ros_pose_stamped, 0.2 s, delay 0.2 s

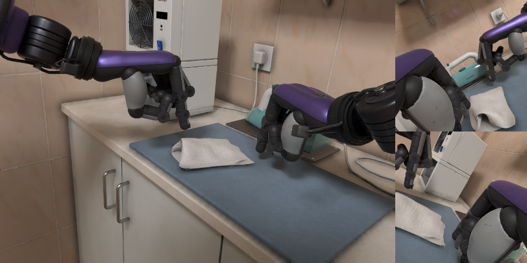R 898 -378 894, 44 29 -85, 83 22 51, 0, tips 37 77 141, 30 84 218, 11 76 130, -17 70 116, -39 68 105. L 907 -178 935, 13 -52 -85, -52 69 -50, 0, tips 37 -77 140, 30 -82 217, 10 -76 130, -18 -70 115, -39 -68 104. Camera 169 -255 1204, 93 5 -37, 8 -99 7
right_pose: {position: {x: 0.8982, y: -0.3777, z: 0.8937}, orientation: {x: 0.570, y: 0.774, z: 0.256, w: 0.097}}
right_gripper: {position: 0.0000}
right_thumb: {thumb_x: 0.0369, thumb_y: 0.0767, thumb_z: 0.1405}
right_index: {index_x: 0.0300, index_y: 0.0839, index_z: 0.2180}
right_middle: {middle_x: 0.0108, middle_y: 0.0760, middle_z: 0.1302}
right_ring: {ring_x: -0.0175, ring_y: 0.0703, ring_z: 0.1159}
right_little: {little_x: -0.0388, little_y: 0.0682, little_z: 0.1046}
left_pose: {position: {x: 0.9071, y: -0.1779, z: 0.9347}, orientation: {x: 0.279, y: -0.919, z: 0.276, w: 0.014}}
left_gripper: {position: 0.0000}
left_thumb: {thumb_x: 0.0366, thumb_y: -0.0772, thumb_z: 0.1403}
left_index: {index_x: 0.0304, index_y: -0.0815, index_z: 0.2172}
left_middle: {middle_x: 0.0105, middle_y: -0.0758, middle_z: 0.1297}
left_ring: {ring_x: -0.0179, ring_y: -0.0699, ring_z: 0.1153}
left_little: {little_x: -0.0392, little_y: -0.0676, little_z: 0.1043}

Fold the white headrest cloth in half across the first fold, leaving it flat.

right_pose: {position: {x: 0.8905, y: -0.3554, z: 0.8927}, orientation: {x: 0.569, y: 0.773, z: 0.261, w: 0.098}}
right_thumb: {thumb_x: 0.0369, thumb_y: 0.0768, thumb_z: 0.1405}
right_index: {index_x: 0.0298, index_y: 0.0838, index_z: 0.2180}
right_middle: {middle_x: 0.0103, middle_y: 0.0761, middle_z: 0.1302}
right_ring: {ring_x: -0.0175, ring_y: 0.0708, ring_z: 0.1161}
right_little: {little_x: -0.0387, little_y: 0.0683, little_z: 0.1046}
left_pose: {position: {x: 0.9017, y: -0.1823, z: 0.9296}, orientation: {x: 0.279, y: -0.919, z: 0.277, w: 0.014}}
left_thumb: {thumb_x: 0.0370, thumb_y: -0.0776, thumb_z: 0.1408}
left_index: {index_x: 0.0299, index_y: -0.0835, index_z: 0.2178}
left_middle: {middle_x: 0.0104, middle_y: -0.0758, middle_z: 0.1297}
left_ring: {ring_x: -0.0179, ring_y: -0.0699, ring_z: 0.1152}
left_little: {little_x: -0.0391, little_y: -0.0676, little_z: 0.1042}
